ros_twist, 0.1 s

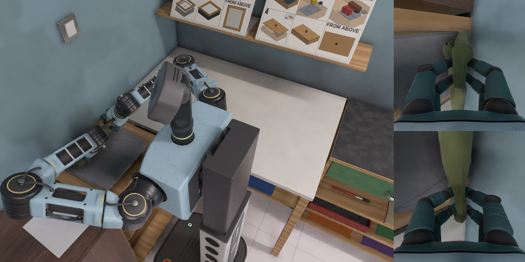R 497 -102 149, 63 0 -77, 77 0 63, 3, tips 18 -10 129, 19 9 129, -19 10 130, -19 -8 129. L 496 77 149, 64 1 -77, 77 1 64, 4, tips 19 13 129, 19 -8 128, -19 -7 128, -19 13 130. Base. Camera -263 458 1072, 33 -57 -75, -87 -49 -2

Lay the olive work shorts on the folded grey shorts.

right_twist: {linear: {x: -0.061, y: 0.004, z: -0.058}, angular: {x: -0.01, y: 0.05, z: 0.01}}
right_gripper: {position: 0.000}
right_thumb: {thumb_x: 0.000, thumb_y: 0.000, thumb_z: 0.000}
right_index: {index_x: 0.000, index_y: 0.000, index_z: 0.000}
right_middle: {middle_x: 0.000, middle_y: 0.000, middle_z: 0.000}
right_ring: {ring_x: 0.000, ring_y: 0.000, ring_z: 0.000}
left_twist: {linear: {x: -0.059, y: 0.001, z: -0.059}, angular: {x: -0.01, y: 0.04, z: 0.01}}
left_gripper: {position: 0.000}
left_thumb: {thumb_x: 0.000, thumb_y: 0.000, thumb_z: 0.000}
left_index: {index_x: 0.000, index_y: 0.000, index_z: 0.000}
left_middle: {middle_x: 0.000, middle_y: 0.000, middle_z: 0.000}
left_ring: {ring_x: 0.000, ring_y: 0.000, ring_z: 0.000}
cmd_vel: {linear: {x: 0.000, y: 0.000}, angular: {z: 0.00}}
